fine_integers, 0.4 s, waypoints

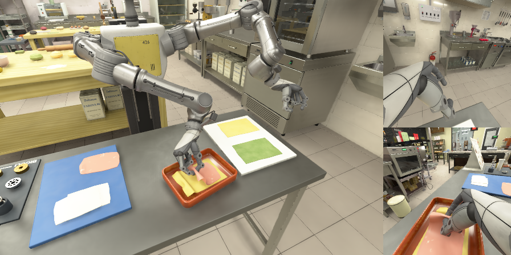R 760 26 41, 58 11 -81, 18 -98 -1, 0, tips 18 42 122, 19 59 125, 7 47 71, -11 46 63. L 722 497 156, 64 -5 -76, -7 -100 0, 24, tips 15 -23 122, 17 -78 123, 7 -47 80, -11 -43 71. Base. Camera 1183 -170 550, -76 33 -57, 40 91 -1
76046,2614,4117,-29154,-2622,-9496,0,1826,4226,12248,1895,5949,12498,713,4724,7064,-1090,4573,6289,72217,49708,15623,29251,-992,10715,2378,1515,-2281,12193,1708,-7822,12323,688,-4735,8009,-1103,-4304,7122,0,0,0

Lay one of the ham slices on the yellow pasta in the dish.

76024,2596,4134,-29157,-2621,-9499,1819,1515,2500,12236,1704,7628,12370,714,4717,7806,-1086,4397,7024,72224,49690,15628,29253,-994,10717,2358,1504,-2305,12274,1711,-7825,12320,691,-4696,7975,-1105,-4303,7132,-9,-12,0
